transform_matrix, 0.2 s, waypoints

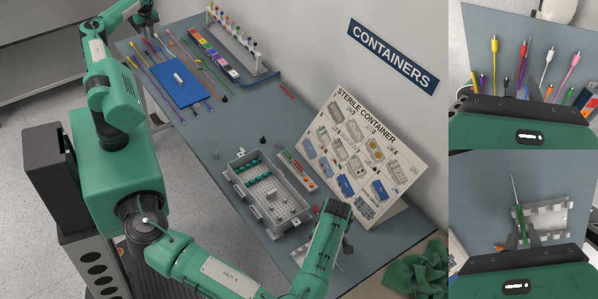R 595 -317 27, 1 0 -100, -98 -21 -1, 22. L 317 926 58, 1 -1 -100, 98 21 0, 22. Base. Camera 83 -794 1274, 21 60 -77, 94 -34 0
right matrix: 0.208 -0.978 0.007 0.595 -0.978 -0.208 -0.004 -0.317 0.006 -0.006 -1.000 0.027; gripper: 0.022
left matrix: -0.207 0.978 0.005 0.317 0.978 0.207 -0.007 0.926 -0.008 0.004 -1.000 0.058; gripper: 0.022
base: 0.000 0.000 0.000

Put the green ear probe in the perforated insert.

right matrix: 0.208 -0.978 0.008 0.596 -0.978 -0.208 -0.003 -0.317 0.005 -0.007 -1.000 0.023
left matrix: -0.207 0.978 0.005 0.317 0.978 0.207 -0.006 0.926 -0.007 0.003 -1.000 0.058
